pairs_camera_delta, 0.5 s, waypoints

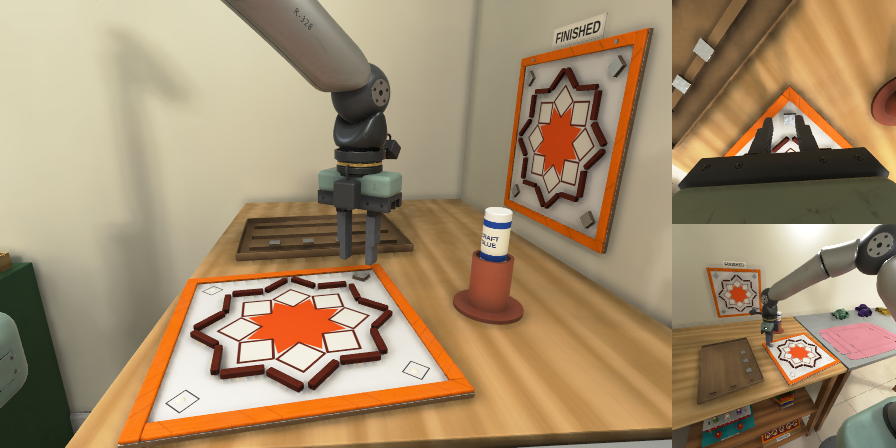R 33 43 564, 0 96 29, 85 15 -50, 31. Base. Camera 1024, -1 -96 -29

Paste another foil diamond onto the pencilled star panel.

position x=-19 y=-43 z=+93 rotation rx=-0.2 ry=-31.3 rz=-9.8 | base forward=+0 left=+0 turn_left=+0.0
